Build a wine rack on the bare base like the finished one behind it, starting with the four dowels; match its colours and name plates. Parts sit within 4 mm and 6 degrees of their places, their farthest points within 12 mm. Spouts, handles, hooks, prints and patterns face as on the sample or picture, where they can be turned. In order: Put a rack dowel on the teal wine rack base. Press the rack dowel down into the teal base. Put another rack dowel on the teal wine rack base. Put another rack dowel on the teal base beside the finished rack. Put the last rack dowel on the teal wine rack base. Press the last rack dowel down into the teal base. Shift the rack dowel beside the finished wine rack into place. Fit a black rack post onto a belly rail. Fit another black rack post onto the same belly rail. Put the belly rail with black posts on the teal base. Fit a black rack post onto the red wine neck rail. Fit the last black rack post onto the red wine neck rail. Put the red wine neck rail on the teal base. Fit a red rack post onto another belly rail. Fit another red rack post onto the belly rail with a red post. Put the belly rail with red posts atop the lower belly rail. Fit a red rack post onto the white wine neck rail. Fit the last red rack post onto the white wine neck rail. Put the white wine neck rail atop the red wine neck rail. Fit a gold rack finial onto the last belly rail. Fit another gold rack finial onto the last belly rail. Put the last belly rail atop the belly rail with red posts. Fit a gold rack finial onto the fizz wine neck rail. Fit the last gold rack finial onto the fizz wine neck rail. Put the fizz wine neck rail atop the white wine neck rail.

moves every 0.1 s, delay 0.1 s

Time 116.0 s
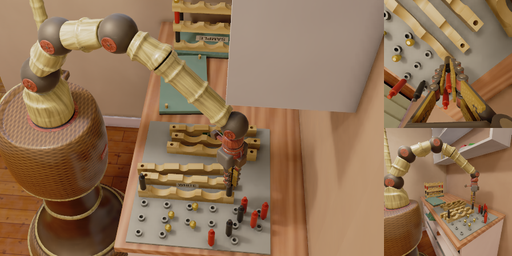C551 R530844475500600501574500567009e448718510

hold
hold
hold
R498498501
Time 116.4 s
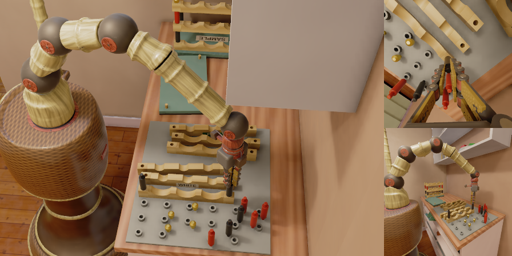C551 R530844475500600501574499567013e448718510

hold
hold
R499497500500500500521
R499492500
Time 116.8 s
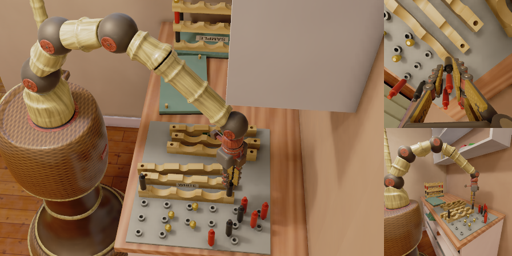C551 R530844475500600501574499567022e448717510

R499485500500499500500
R497477501500495500500
R494473501500491500500
R487474501500489500500
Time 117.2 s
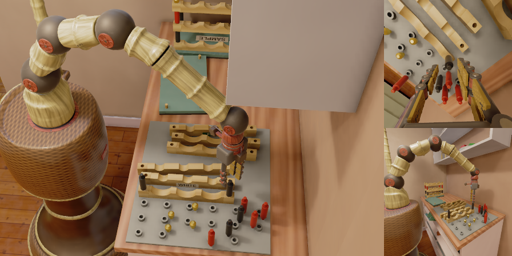C551 R529838475500600501571499571042e446715511

R479480502500487500500
R470495503500486500500
R464509504500484500500
R462521504500483501500
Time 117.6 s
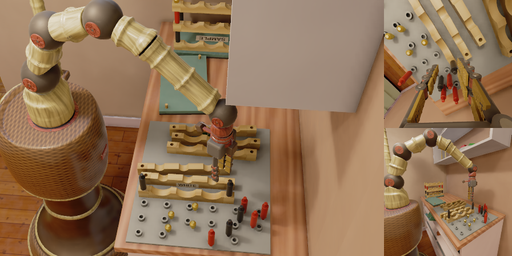C551 R519833476501600501556499583042e438708513

R465525504499483501500
R466528504499483500500
R467529504500483500500
R468528503500483500500
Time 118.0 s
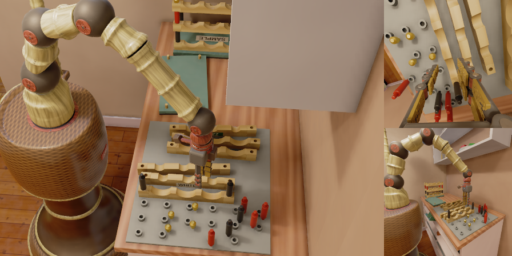C551 R505844477501600500533500594042e433706513

R471527503500484500500
R478520502500488500500
R485513502500492501500
R492505501
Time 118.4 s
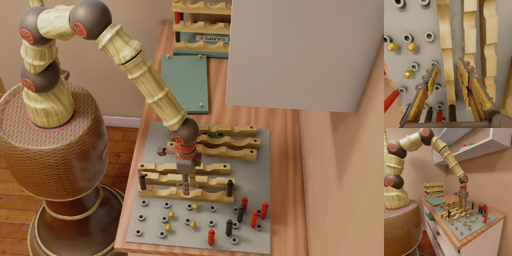C551 R494855478501600501513499599042e431707512

R496501501499499500500
hold
R500498501500500500500
hold
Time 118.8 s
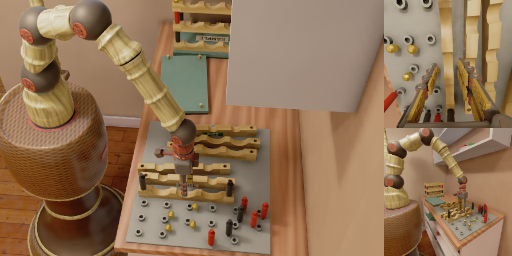C551 R493856479500600500510500599042e431707512

hold
R500506500
R500514500
R500521501
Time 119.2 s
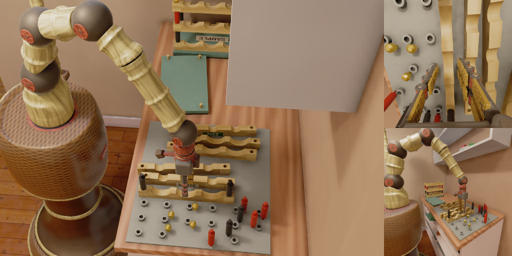C551 R493858479500600500511500599042e432708511

R500522501
R499520501
R499514500
R499507500
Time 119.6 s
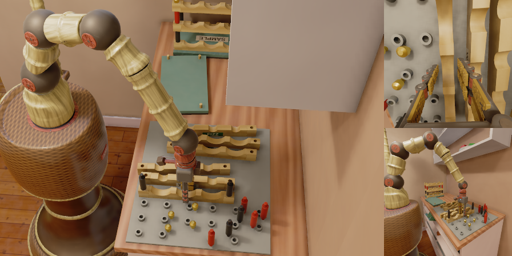C551 R493867479500600500511500599042e436714509

R499504500500500500460
R499504501501499500460
R499503501501499500460
hold
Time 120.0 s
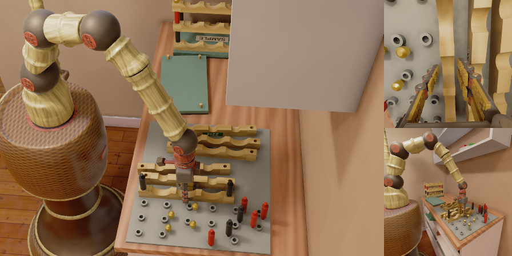C551 R493867479500600499510501599040e437715509

R499503501501500500463
hold
hold
hold
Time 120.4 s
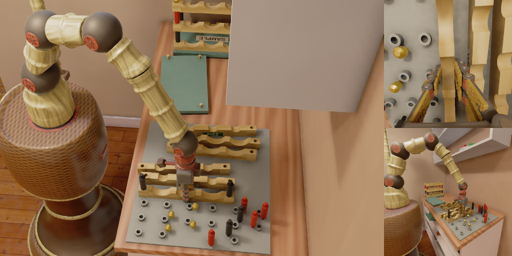C551 R493869479500600500510500599025e437715509

hold
hold
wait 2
R499489500
R499480500
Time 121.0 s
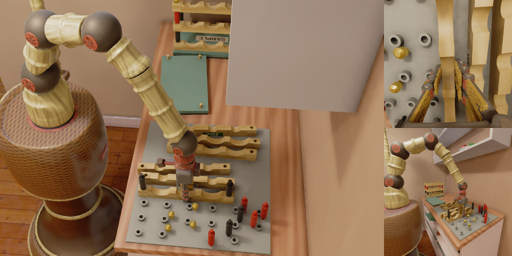C551 R493869479500600500510500599025e437715509

R500474500500498500500
R499473502500496500500
R500466504500492500500
R499459508500488500500
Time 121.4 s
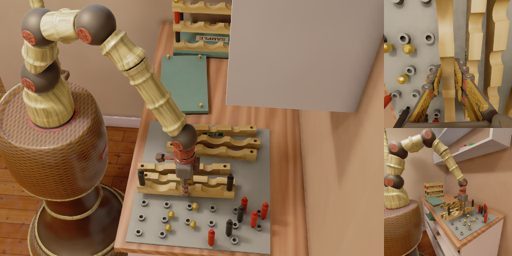C551 R493860479500600500507500600025e433710511

R500454518500484501500
R500455528500483501500
R501463540500482500500
R501474548501481500500
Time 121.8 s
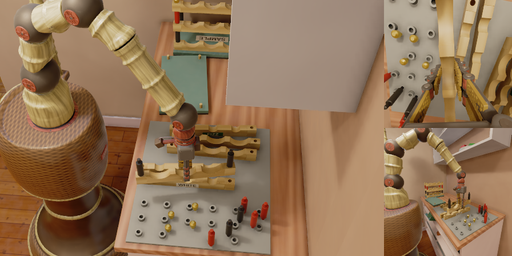C551 R494842486500600500486500599025e425700519

R502485553501481500500
R503493555501482501500
R502500555500482501500
R502504555501482500500
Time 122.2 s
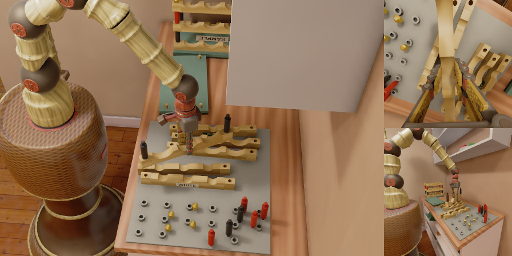C551 R495835507500600499460500592025e420695529

R501506555501481499500
R501507555501481500500
R501507554501482500500
R502507554501482500500
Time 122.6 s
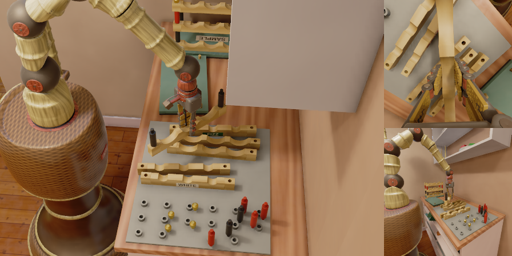C551 R496838531500600499436501577025e421695538

R502507554501481500500
R502508554501481500500
R501508554501482500500
R501507555502482499500
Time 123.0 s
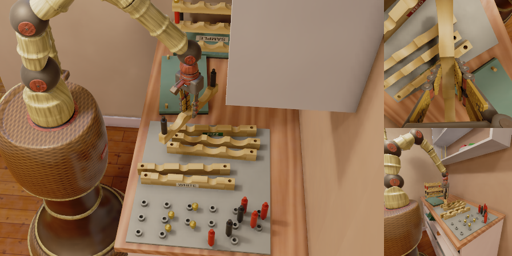C551 R497842554500600499418500557025e424697548

R502507555502481499500
R502507554501481500500
R502507554501482500500
R502507554501482500500
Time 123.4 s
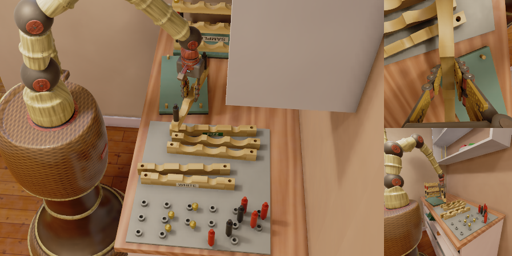C551 R498845577500600499405500533025e428700558

R501507552501482500500
R501506547501484500500
R501505536501488499500
R500502523501492499500
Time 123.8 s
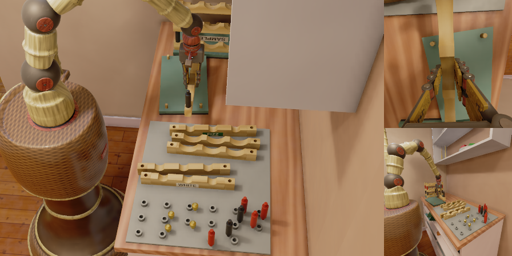C551 R499849599500600499400500508025e431705569

R499500511501496500500
hold
hold
hold
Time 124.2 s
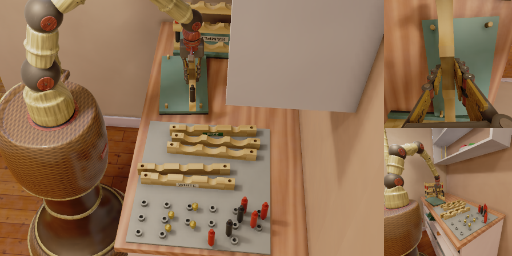C551 R500850605500600500400500500025e432706572

hold
hold
R499497499
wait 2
R499498499
hold
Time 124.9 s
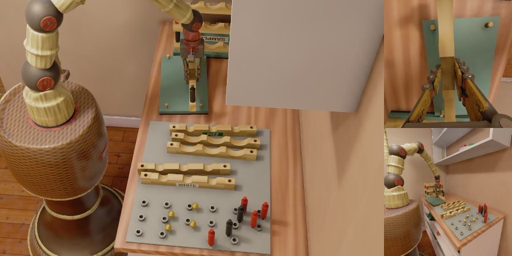C551 R500850605500600500400500500025e432706572

hold
R502500506
R506502514
R511505522
R513506526
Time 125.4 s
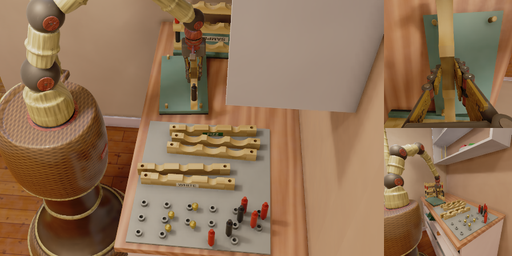C551 R502851609500600499400500500025e434708574

R512507525
R510507521501499499500
R506508513
R502509506
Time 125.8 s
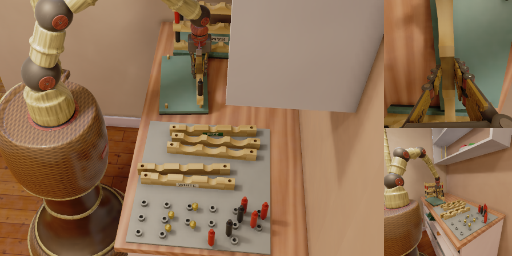C551 R507855619500600499400500500025e439714580

R500508501
R499506500
R499504500
R499504499
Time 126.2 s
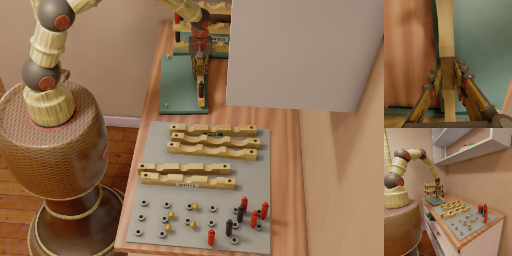C551 R508860620500600500400500500025e441717582

R499504499
R497505498
R497505498
hold
